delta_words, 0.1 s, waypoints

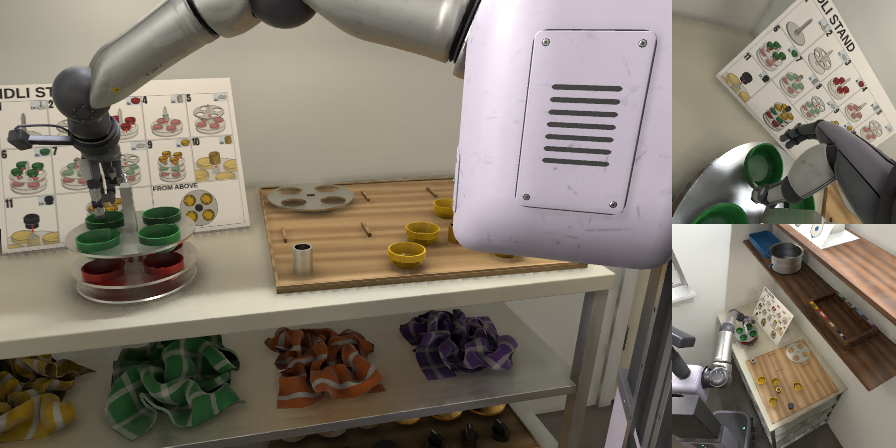R -356 272 805, 0 100 0, -25 0 97, 66, tips 13 0 104, 20 78 105, 5 78 106, -8 35 49. Base. Camera 384, 0 35 94, 100 0 0

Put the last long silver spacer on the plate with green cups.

R right 6 up 70 tipaway 0 open 3t500498500i500502500m500502500r500499505 B500500500
